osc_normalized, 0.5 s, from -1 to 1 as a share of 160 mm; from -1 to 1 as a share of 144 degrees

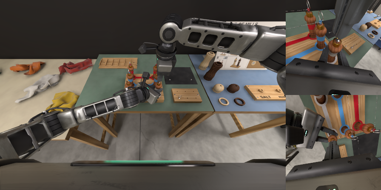R 438 -79 166, 5 1 -100, 100 -6 4, 1. L 437 -81 90, 62 -63 -47, -71 -70 -1, 27. Base. Head 0 55. Camera 112 0 491, 58 0 -82, 0 -100 0

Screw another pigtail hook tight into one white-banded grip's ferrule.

[-0.005, -0.007, -0.001, 0.001, 0.001, -0.445, 1.00, 0.000, 0.000, 0.000, 0.000, 0.000, 0.000, 1.00, 0.000, 0.000, 0.000, 0.000, 0.000]
